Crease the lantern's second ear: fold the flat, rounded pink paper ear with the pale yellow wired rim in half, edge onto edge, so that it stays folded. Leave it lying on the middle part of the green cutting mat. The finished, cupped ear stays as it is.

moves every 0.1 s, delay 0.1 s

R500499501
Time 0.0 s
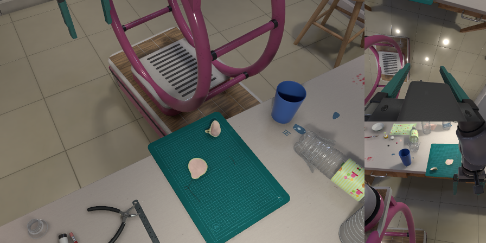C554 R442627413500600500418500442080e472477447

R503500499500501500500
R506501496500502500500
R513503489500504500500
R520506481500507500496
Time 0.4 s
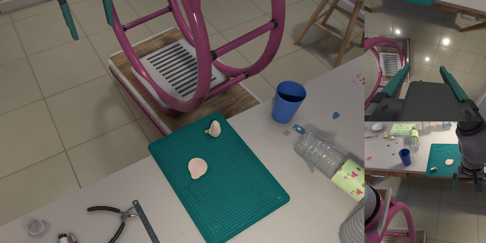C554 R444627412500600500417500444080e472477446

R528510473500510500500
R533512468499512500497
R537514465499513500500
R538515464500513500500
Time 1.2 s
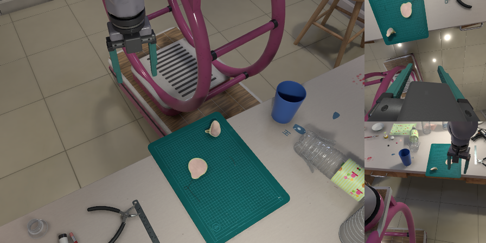C554 R472640383500600501403500476068e490487422

R536519466499513500500
R535519466499513500496
R535521467500513500500
R534523467500513500500
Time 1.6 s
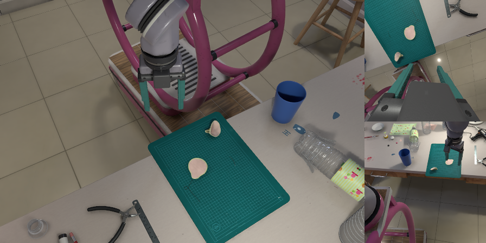C554 R487649368500600500400500496064e502497410

R532526469499513500500
R529528472499513500496
R523528479499511500500
R516525486499508500500
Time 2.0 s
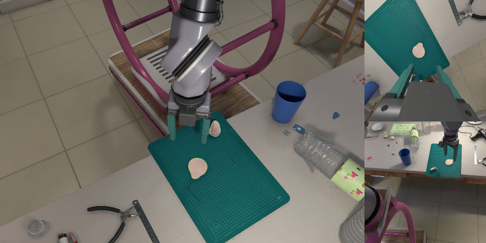C554 R501662354500600500401500517060e517514398

R508519492499506500500
R504513497500504500500
R501507500
hold
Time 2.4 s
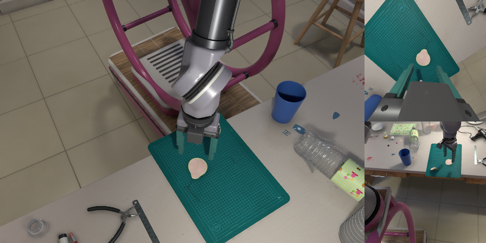C554 R504669351500600501403500524060e519519395

R500499502499500500500
R500498502
hold
R501503499500501500500
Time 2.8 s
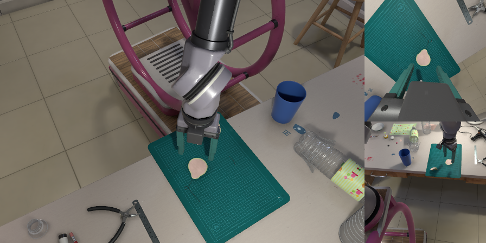C554 R504669351500600500403500524060e519520395

R503511497500502500497
R504518497500502500500
R503519497500502500500
R502514499
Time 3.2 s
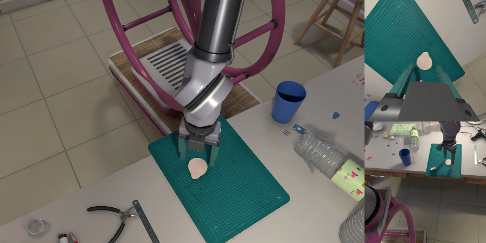C554 R505675350500600500403500526060e520524393

R501505500
hold
hold
hold
hold
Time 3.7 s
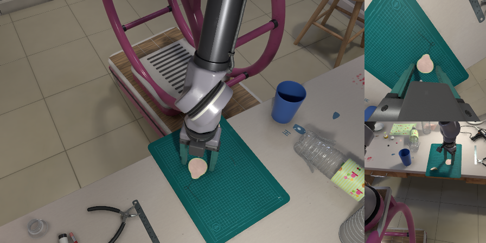C554 R505678349500600500404500527057e520528391

hold
hold
R500497502
hold
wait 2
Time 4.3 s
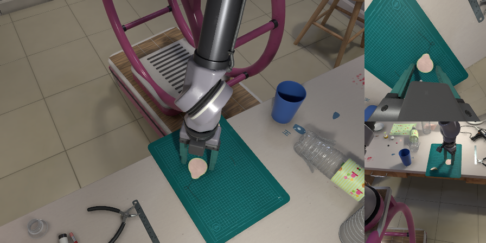C554 R505678350500600500404500527057e520527392

R501499501
R501501501
R500503501
R500503501
R500503501
R500503502
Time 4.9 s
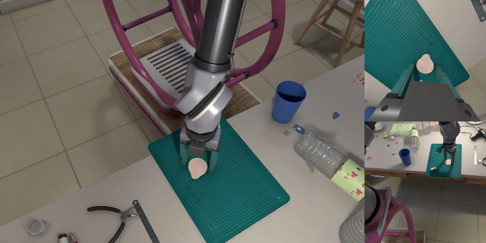C554 R505679349500600500404500527057e520529391

R500503502
R500503501
R500498501
hold
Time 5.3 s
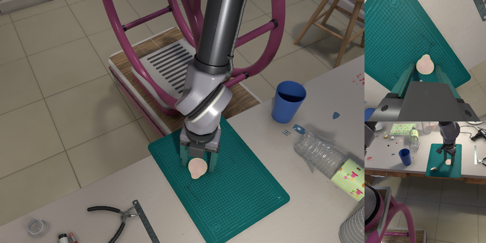C554 R505680350500600500404500527057e519529391

hold
hold
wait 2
R501498501499501500500
R501497501499501500497
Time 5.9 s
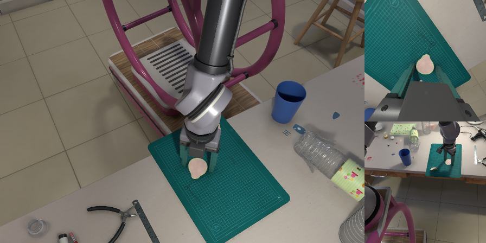C554 R505680350500600500404500527057e519529391

hold
hold
hold
hold
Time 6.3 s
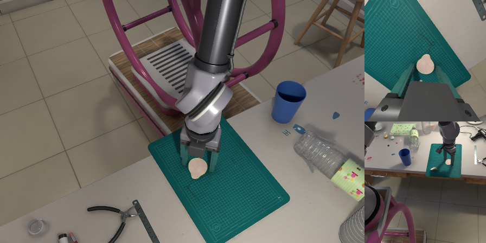C554 R505680350500600500404500528056e519529391

R500498501500500500497
hold
R500498500500500500497
hold
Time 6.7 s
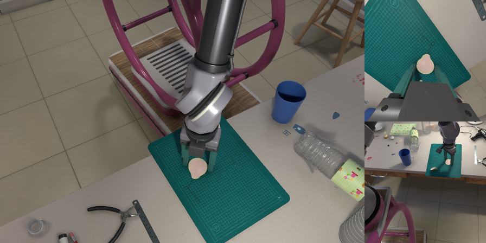C554 R505680350500600500404500528048e519529391

R500498501500500500497
hold
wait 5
R500497501
hold
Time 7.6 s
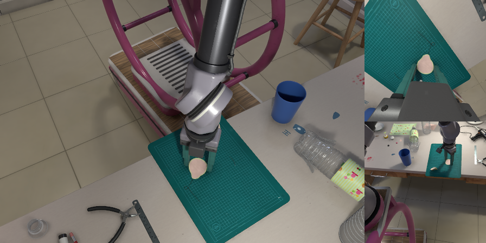C554 R505680349500600500404500528045e519529391

R500497501
R500496501
hold
R501497501
R501497501
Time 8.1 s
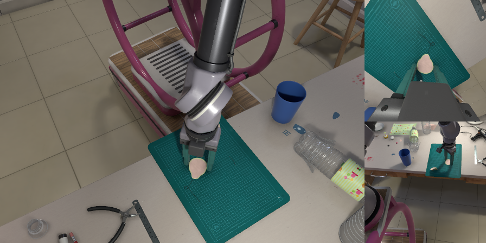C554 R505679350500600500404500528045e519528391

hold
R500498501
R500497501
hold
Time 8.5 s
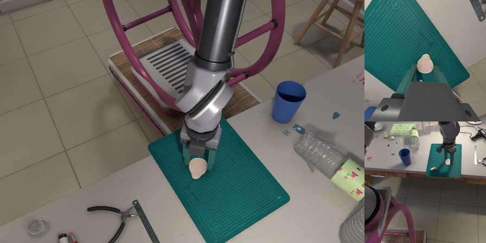C554 R505678349500600500404500528045e520528391

R500497501
R500497501500500500497
R500496501
hold
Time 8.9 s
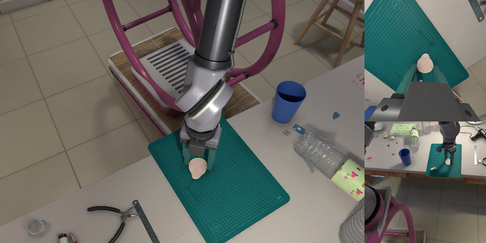C554 R505678349500600500404500528045e520527392

R501497501
R501497501499500500496
R500496501
R500496502500500500497
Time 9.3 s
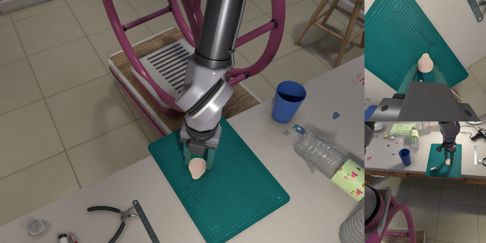C554 R505677349500600500404500528041e520527392

hold
R500498501500500500497
hold
R500498501500500500497
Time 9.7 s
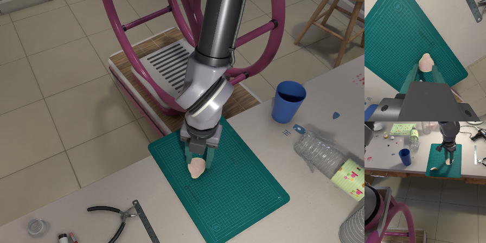C554 R505676349500600500404500528035e520526392

hold
R500498501500500500497
hold
R500499501500500500497
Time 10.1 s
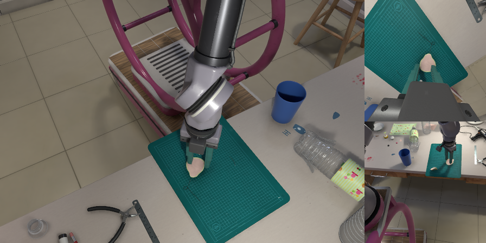C554 R505676349500600500404500528029e520526392

hold
hold
R500498501500500500530
hold
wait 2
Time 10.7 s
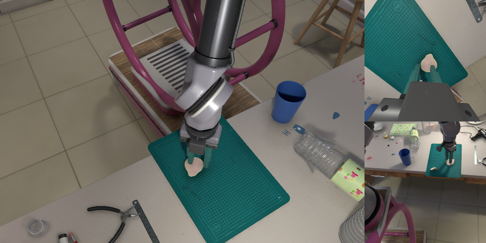C554 R505676349500600500404500528026e520526392

hold
hold
R499499502
R497499502
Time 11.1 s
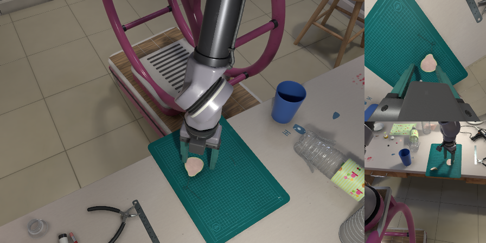C554 R505676349500600500404500528056e520526392

R495499502
R495501502
R497503502
R498504501
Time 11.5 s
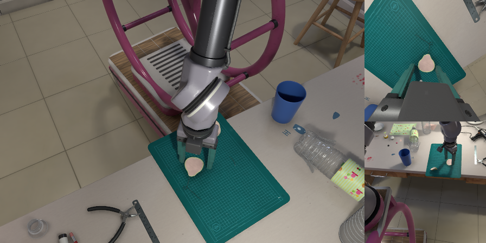C554 R503677350500600500404500528056e518526392

R499504501
R500504501
R500502501
R500500501
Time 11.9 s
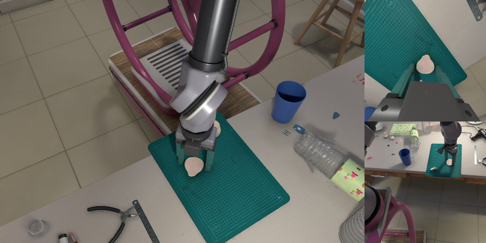C554 R503679350500600500404500528056e517528391

hold
hold
R500498500499496501500
R499498499499493501497
R499498500500495500500
